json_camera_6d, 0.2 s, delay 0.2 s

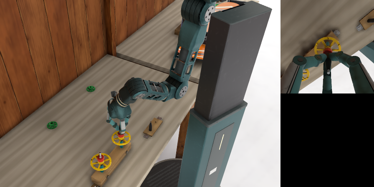R -85 149 1229, -1 77 64, 98 14 -15, 7, tips 0 -10 150, 11 6 151, -11 6 150. Base. Camera 1855, 1 -77 -63
{"arm": {"position": [-0.085, 0.149, 1.229], "rotation": [0.202, -0.626, 0.754, 0.979, 0.138, -0.149], "gripper": 0.007, "thumb": [0.000, -0.010, 0.150], "index": [0.011, 0.006, 0.151], "middle": [-0.011, 0.006, 0.150]}, "base": [0.000, 0.000, 0.000]}

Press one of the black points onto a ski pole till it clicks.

{"arm": {"position": [-0.085, 0.146, 1.228], "rotation": [0.201, -0.624, 0.755, 0.979, 0.139, -0.147], "gripper": 0.036, "thumb": [0.000, 0.013, 0.133], "index": [-0.021, -0.012, 0.122], "middle": [0.020, -0.010, 0.124]}, "base": [0.000, 0.000, 0.001]}
